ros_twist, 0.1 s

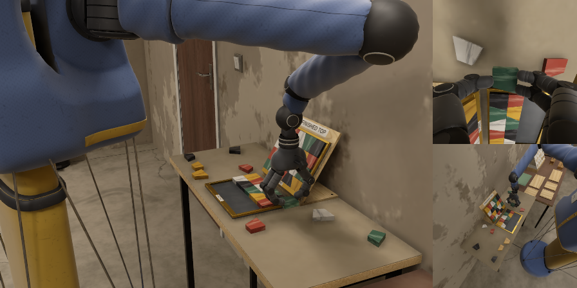R 511 -369 59, 0 -1 -100, -94 33 0, 41, tips 0 -32 159, 15 31 161, -15 31 160. Base. Camera -412 -1162 669, 60 73 -33, 76 -64 -4

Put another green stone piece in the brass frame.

twist: {linear: {x: -0.106, y: 0.229, z: -0.004}, angular: {x: 0.00, y: 0.01, z: -0.05}}
gripper: {position: 0.026}
thumb: {thumb_x: 0.000, thumb_y: 0.000, thumb_z: 0.000}
index: {index_x: 0.000, index_y: 0.000, index_z: 0.000}
middle: {middle_x: 0.000, middle_y: 0.000, middle_z: 0.000}
cmd_vel: {linear: {x: 0.000, y: 0.000}, angular: {z: 0.00}}
